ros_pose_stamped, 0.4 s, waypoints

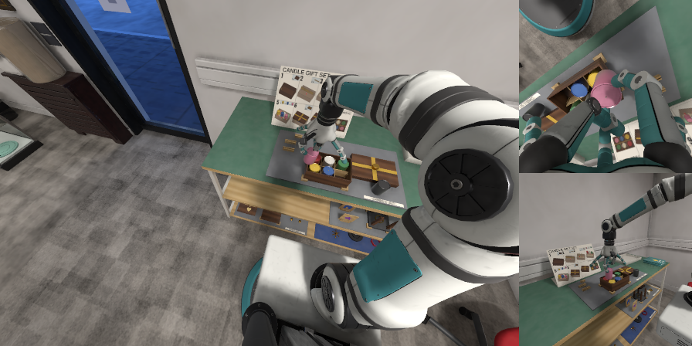R 502 126 182, 0 1 -100, 100 5 0, 101, tips 0 28 106, 28 -11 147, 69 95 129, -18 23 147, -112 -36 129. Base. Camera 10 207 697, 54 15 -83, 27 -96 0
pose: {position: {x: 0.5018, y: 0.1260, z: 0.1815}, orientation: {x: -0.691, y: -0.723, z: -0.004, w: 0.001}}
gripper: {position: 0.1010}
thumb: {thumb_x: 0.0000, thumb_y: 0.0281, thumb_z: 0.1065}
index: {index_x: 0.0278, index_y: -0.0109, index_z: 0.1472}
middle: {middle_x: 0.0694, middle_y: 0.0955, middle_z: 0.1292}
ring: {ring_x: -0.0182, ring_y: 0.0231, ring_z: 0.1473}
little: {little_x: -0.1115, little_y: -0.0360, little_z: 0.1293}
base: {forward: 0.0000, left: 0.0000, turn_left: 0.000}

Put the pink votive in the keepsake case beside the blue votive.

pose: {position: {x: 0.5058, y: 0.0143, z: 0.1750}, orientation: {x: -0.663, y: -0.749, z: -0.001, w: 0.000}}
gripper: {position: 0.0860}
thumb: {thumb_x: 0.0000, thumb_y: 0.0281, thumb_z: 0.1058}
index: {index_x: 0.0173, index_y: -0.0048, index_z: 0.1425}
middle: {middle_x: 0.0694, middle_y: 0.0954, middle_z: 0.1293}
ring: {ring_x: -0.0099, ring_y: 0.0154, ring_z: 0.1430}
little: {little_x: -0.1111, little_y: -0.0362, little_z: 0.1294}
base: {forward: 0.0000, left: 0.0001, turn_left: 0.000}
